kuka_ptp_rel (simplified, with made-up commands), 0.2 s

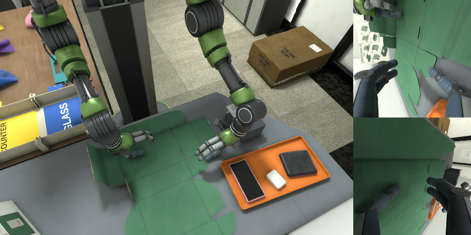R joints -10 2 78 5 -74 -91, 459 -44 39, -4 71 -71, -20 69 70, 53, tips 0 -33 144, 12 38 146, -12 38 146. L joints 10 22 47 21 -70 -98, 580 147 51, 14 -86 -50, -7 49 -87, 65, tips 0 44 146, 12 -38 147, -12 -38 147. Torso joints 823. Base. Camera 861 -60 821, -52 18 -84, 34 94 0

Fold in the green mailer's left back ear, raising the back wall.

R: GRIP(92.4)
L: PTP_REL {A1 0.05, A2 -0.28, A3 0.65, A4 -0.06, A5 -0.36, A6 0.10}
L: GRIP(49.4)
L: SET_thumb({thumb_x 0.0, thumb_y -2.6, thumb_z 0.0})
